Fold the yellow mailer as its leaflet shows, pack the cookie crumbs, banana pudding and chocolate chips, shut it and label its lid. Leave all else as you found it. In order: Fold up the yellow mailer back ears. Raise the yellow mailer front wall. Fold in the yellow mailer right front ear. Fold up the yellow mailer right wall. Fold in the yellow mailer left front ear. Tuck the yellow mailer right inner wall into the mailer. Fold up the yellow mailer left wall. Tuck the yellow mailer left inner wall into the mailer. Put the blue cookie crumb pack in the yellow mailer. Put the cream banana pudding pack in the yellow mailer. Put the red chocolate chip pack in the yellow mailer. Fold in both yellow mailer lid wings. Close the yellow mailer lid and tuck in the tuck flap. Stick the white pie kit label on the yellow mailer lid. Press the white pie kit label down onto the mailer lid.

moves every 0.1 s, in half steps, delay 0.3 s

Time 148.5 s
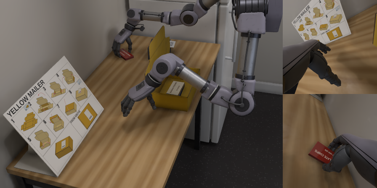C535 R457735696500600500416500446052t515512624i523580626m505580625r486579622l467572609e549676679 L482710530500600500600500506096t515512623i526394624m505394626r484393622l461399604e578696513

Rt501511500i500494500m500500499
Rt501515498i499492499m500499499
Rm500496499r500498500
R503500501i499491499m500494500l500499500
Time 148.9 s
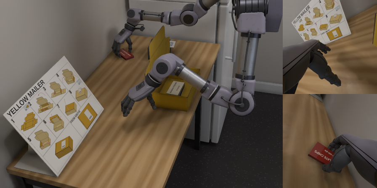C535 R457735696500600500416500446051t515513624i523579626m505580625r486580622l467573609e549676679 L482710530500600500600500506096t515512623i526394624m505394626r484393622l460399604e578696513

R503478501t500512499
R500454500
R498440501
R498444501t501514498i500493499m500496499r500498500
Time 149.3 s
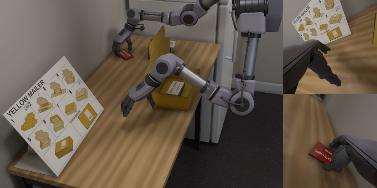C535 R458734697500600500416500446049t515514624i523579625m505579625r486580622l466574609e549676679 L482710530500600500600500506096t515512623i526394624m505394626r484393622l460399604e578696513

R500462500
hold
R500498500
hold
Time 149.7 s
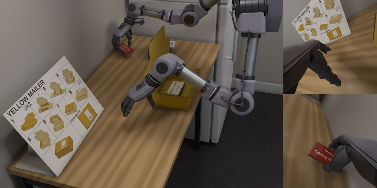C535 R458723697500600500416500446049t515514624i523578625m505578625r486579622l466573609e550677679 L482710530500600500600500506096t515512623i526394624m505394626r484393622l461399604e578696513

hold
hold
R523484522
R547468545
R560460556
